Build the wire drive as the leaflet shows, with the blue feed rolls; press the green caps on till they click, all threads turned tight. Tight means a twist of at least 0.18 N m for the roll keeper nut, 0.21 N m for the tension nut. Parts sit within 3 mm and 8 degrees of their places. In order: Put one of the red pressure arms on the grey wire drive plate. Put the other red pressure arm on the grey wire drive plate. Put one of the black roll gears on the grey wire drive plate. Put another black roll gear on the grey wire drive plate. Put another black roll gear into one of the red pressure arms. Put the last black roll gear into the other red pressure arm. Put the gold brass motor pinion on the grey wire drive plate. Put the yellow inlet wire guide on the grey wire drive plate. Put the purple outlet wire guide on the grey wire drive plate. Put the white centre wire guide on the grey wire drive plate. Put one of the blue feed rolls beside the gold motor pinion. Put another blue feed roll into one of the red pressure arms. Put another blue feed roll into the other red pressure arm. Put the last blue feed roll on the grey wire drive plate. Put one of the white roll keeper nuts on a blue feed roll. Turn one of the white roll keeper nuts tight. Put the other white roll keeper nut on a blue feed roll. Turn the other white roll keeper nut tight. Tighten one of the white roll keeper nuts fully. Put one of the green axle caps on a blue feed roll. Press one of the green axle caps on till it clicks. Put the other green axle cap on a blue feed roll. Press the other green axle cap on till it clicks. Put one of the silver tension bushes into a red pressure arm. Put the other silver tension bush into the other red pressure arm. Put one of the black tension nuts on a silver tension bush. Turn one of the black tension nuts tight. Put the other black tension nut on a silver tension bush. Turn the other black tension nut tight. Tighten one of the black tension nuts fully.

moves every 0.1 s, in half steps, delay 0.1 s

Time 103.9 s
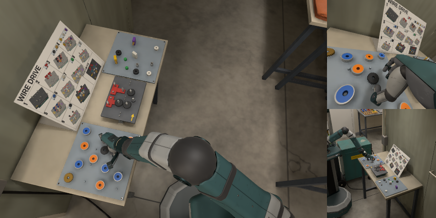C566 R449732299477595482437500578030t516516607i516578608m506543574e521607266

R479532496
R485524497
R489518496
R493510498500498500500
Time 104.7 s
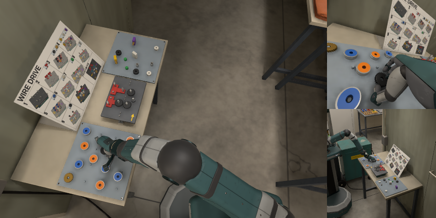C566 R443740298478596481435500576030t516516607i516578608m506543574e516615267

Ri500495500
Rt501503500i501495500
Ri501495500
Rt500502500i500495500
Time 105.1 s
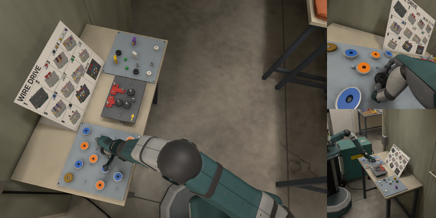C566 R443740298478596481435500576022t516521607i517572608m506543574e516615267

Rt499498499i500499499
Rt499500499i500498499m500500499
Rt500502499m500500497
Rt500503499i500496499
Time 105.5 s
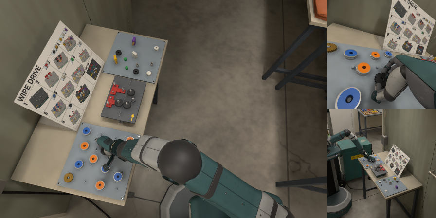C566 R443740298478596481435500576021t516520606i517569607m506543574e516615267

Rt501504499i501496499m500500497
Rt500504499i501495499m500500497
Rm500500497
R501498502m500500497
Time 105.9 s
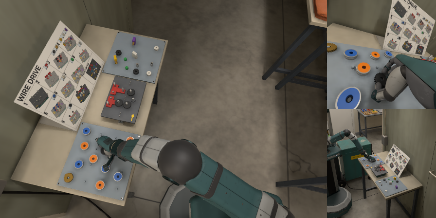C566 R443740298477596481435500576020t517522607i517570608m506543569e516615267

R502484506500502500500
R504466515m500500497
R510454535500506500500t499502499m500500497
R515452557500510500500t499501499i500496499m500501498
